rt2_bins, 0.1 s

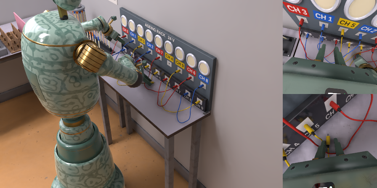R 510 -18 17, 56 -33 -76, -53 -85 -1, 27. L 488 238 206, 64 -1 -76, -1 -100 0, 28. Base. Camera -422 -1339 1149, 44 67 -60, 81 -58 -5

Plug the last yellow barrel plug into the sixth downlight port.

0 128 128 128 128 128 128 192 128 128 128 128 128 128 190 128 128 128
